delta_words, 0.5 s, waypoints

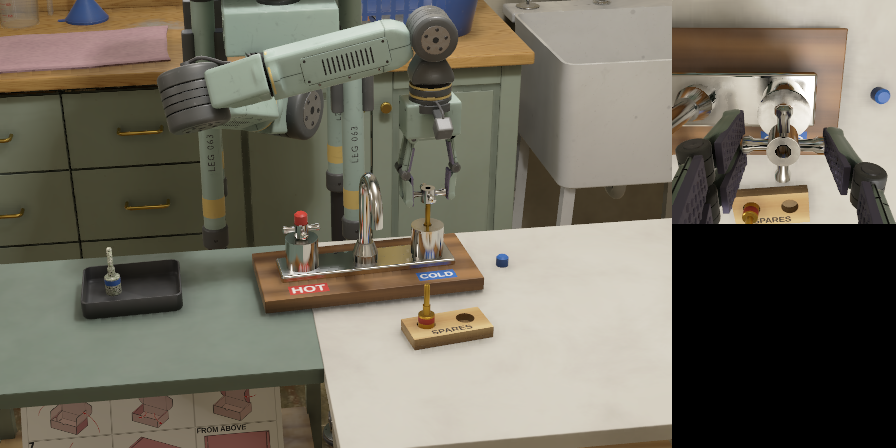R 131 691 1546, 0 100 0, 98 0 19, 55. Camera 838, -1 44 90, 100 2 0

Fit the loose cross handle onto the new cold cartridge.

R down 11 close 11
